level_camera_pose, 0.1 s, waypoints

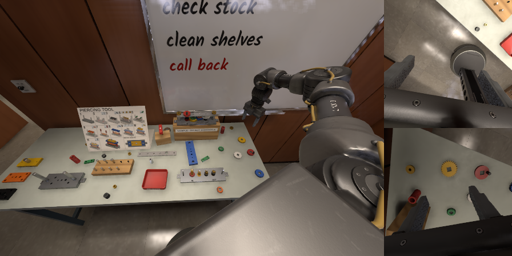R 364 556 601, 0 100 1, 58 0 -81, 70. L -574 283 86, 0 100 0, 88 0 47, 110. Base. Head -28 46. Camera 753, 0 72 70, 100 0 0
R591639400500600501558500419070 L357571272500600500588500547110 B500500500 E500500

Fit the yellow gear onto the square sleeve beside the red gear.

R593646401500600500558500418070 E503501
